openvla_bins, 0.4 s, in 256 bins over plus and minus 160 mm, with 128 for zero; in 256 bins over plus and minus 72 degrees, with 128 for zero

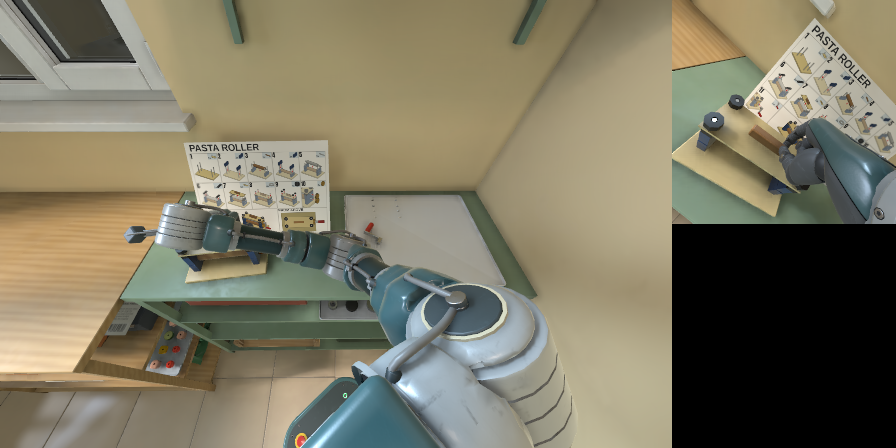R -295 47 600, -1 62 78, -17 -77 61, 0, tips 22 61 112, 16 81 125, 6 45 62, -10 43 56, -22 42 51. Base. Head -39 50. Camera 619, 0 -64 -77

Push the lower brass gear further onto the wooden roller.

141 132 124 128 128 128 0 128 129 128 128 130 131 128 128 128 128 128 128 128 128 128 127 128 128 128 128
